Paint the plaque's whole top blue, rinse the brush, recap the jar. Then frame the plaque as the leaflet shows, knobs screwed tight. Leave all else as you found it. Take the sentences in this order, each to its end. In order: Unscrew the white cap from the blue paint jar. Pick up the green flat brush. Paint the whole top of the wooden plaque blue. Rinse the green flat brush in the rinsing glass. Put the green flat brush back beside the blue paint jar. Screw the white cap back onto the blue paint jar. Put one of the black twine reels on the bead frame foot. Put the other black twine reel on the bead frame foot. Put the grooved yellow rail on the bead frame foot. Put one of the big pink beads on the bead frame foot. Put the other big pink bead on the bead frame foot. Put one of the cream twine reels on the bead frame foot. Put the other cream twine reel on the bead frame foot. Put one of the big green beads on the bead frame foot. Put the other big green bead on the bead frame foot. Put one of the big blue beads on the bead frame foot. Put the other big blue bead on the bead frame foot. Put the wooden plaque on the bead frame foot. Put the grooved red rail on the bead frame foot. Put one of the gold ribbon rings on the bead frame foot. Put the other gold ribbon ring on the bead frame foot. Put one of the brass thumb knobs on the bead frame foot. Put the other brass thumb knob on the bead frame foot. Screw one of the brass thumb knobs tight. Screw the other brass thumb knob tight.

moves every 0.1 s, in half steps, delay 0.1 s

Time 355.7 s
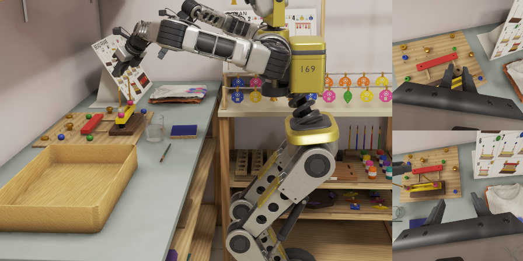C517 R462591769441581498497500600061e537571822 L426599735445573541560500580020e482554648

L506500549500496500500
L502500524
hold
hold
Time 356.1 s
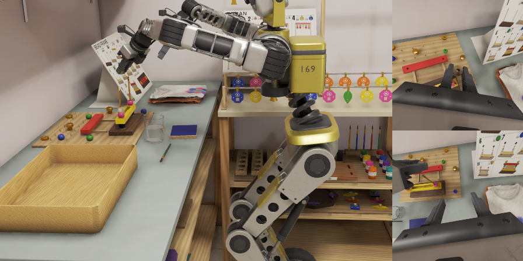C517 R462591769441581498497500600061e537571822 L427599744444573539557500582020e482554655

hold
L515500492
L529500483
L529504481
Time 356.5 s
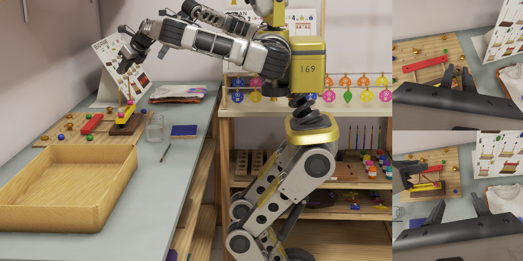C517 R462591769441581498497500600061e537571822 L429599743444573539558500582020e482553652

L522514488
L511522494
L504528498
L500542500
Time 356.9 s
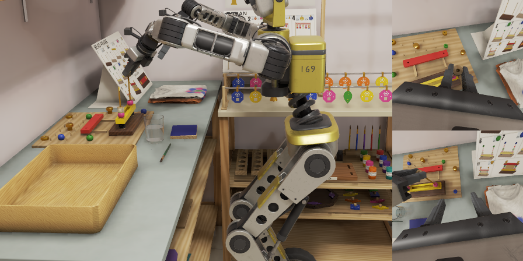C517 R462591769441581498497500600061e537571822 L433603740444573539558500582020e482554650

L500558500
L500568500e495524506
L500570500
L500560500
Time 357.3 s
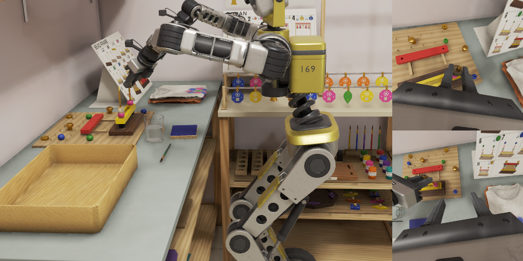C517 R462591769441581498497500600061e537571822 L433616740444573539558500582020e480560651

L500546500
L500524500
L500506500
hold
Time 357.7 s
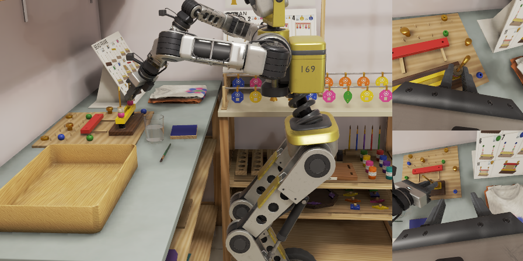C517 R462591769441581498497500600061e537571822 L433624740444573539558500582020e480563652

hold
L500500500500500500518
hold
hold
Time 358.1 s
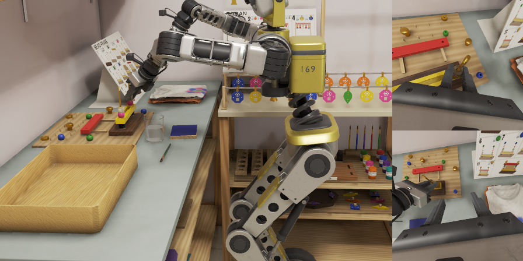C517 R462591768441581498497500600061e537571822 L433624740444573539558500582038e480563652

hold
hold
hold
L500482500
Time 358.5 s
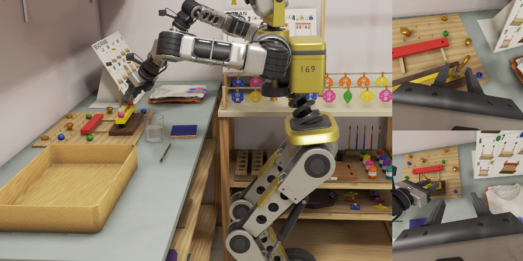C517 R462591768441581498497500600061e537571822 L433624740444573539558500582038e480563652

L500460500
L500434500
L501414499
L501404493
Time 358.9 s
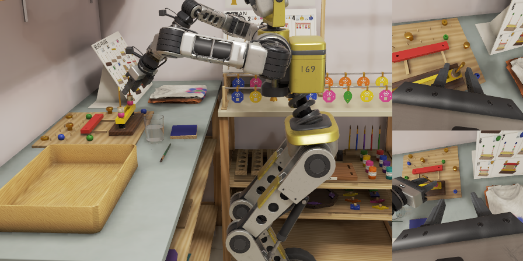C517 R462591768441581498497500600061e537571822 L433610740444573539558500582038e481557650

L504408481500498500503e513450480
L509440446500494497500e513458451
L517474412498490496503e512472423
L519492397498490496500e514482412
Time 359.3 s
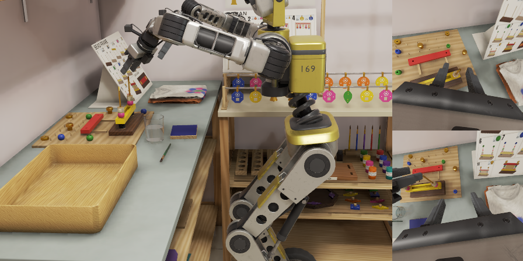C517 R462592769441581498497500600061e537571822 L435597729444574537554499584045e484548639

L521494396497490497503
L519496395497488494500
L519496395497488494503
L521494396498488496500
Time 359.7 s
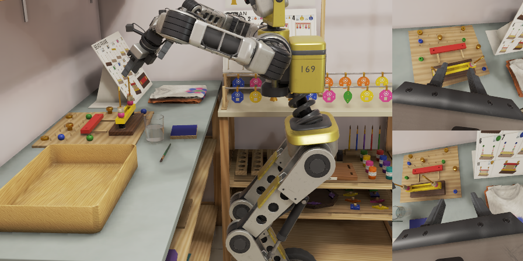C517 R462591769441581498497500600061e537571822 L439595709443576532548499588051e489546619

L521494396498488496503e541498418
L519496395497488494500e547498421
L519496395496488496500
L519496395497488494500
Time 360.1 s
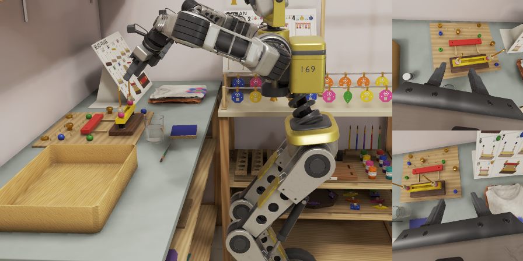C517 R462591769441581498497500600061e537571822 L443593686443578526540499592054e499547601

L521494396497488494505
L519494400498490496500
L518494407497490497500
L513498427497492497500
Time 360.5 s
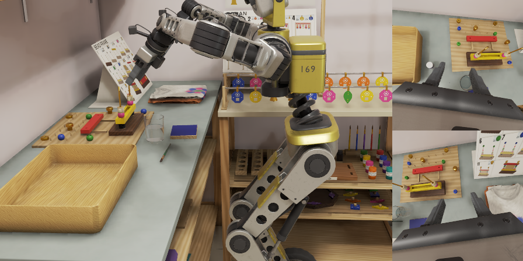C517 R462591768441581498497500600061e537571822 L448592663443580520533499595059e511553585

L508498450498494496500e532510475
R499500501 L505500474
L501500493
hold
